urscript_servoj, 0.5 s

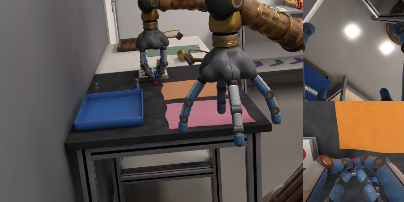R joints 53 37 -85 94 36 -96 -11, 633 -217 848, 0 0 -100, 70 72 0, 10, tips 0 -15 178, 15 -1 178, 0 15 178, -15 0 178. L joints 28 6 9 108 -1 -114 53, 473 528 890, 0 0 -100, 0 -100 0, 195, tips 0 110 179, 110 0 179, 0 -110 179, -110 0 179. Torso joints 503. Base. Camera 644 1527 1255, 1 -96 -28, -100 2 -9
servoj([0.9309, 0.6386, -1.4836, 1.6324, 0.6347, -1.6701, -0.1916]) # right
rq_move(241) # right
set_thumb([0.000, -0.015, 0.178]) # right
set_index([0.015, -0.001, 0.178]) # right
set_middle([0.000, 0.015, 0.178]) # right
set_ring([-0.015, 0.000, 0.178]) # right
servoj([0.4969, 0.1128, 0.1489, 1.8872, -0.0164, -1.9981, 0.9190]) # left
rq_move(0) # left
set_thumb([0.000, 0.110, 0.179]) # left
set_index([0.110, 0.000, 0.179]) # left
set_middle([0.000, -0.110, 0.179]) # left
set_ring([-0.110, 0.000, 0.179]) # left
set_torso([0.503])
set_base([0.000, 0.000, 0.0000])

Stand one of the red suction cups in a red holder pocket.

servoj([1.0086, 0.7199, -1.4444, 1.5993, 0.7135, -1.6745, -0.3122]) # right
rq_move(255) # right
set_thumb([0.000, -0.008, 0.174]) # right
set_index([0.003, 0.000, 0.171]) # right
set_middle([0.000, 0.002, 0.170]) # right
set_ring([-0.003, 0.000, 0.171]) # right
